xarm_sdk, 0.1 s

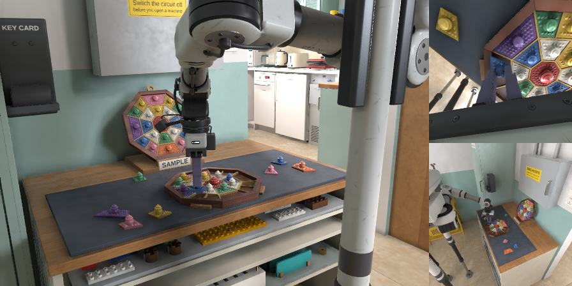R 503 308 64, -1 1 -100, 96 -27 -1, 15. Base. Camera -309 513 365, 93 -29 -24, -30 -95 -3
arm.set_servo_cartesian([503.4, 308.4, 64.3, -179.5, -0.4, 74.3])
arm.set_gripper_position(119)
base.move(0.0, 0.0, 0.0)

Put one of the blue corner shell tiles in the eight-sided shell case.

arm.set_servo_cartesian([503.4, 308.9, 57.6, -179.5, -0.5, 74.2])
arm.set_gripper_position(3)
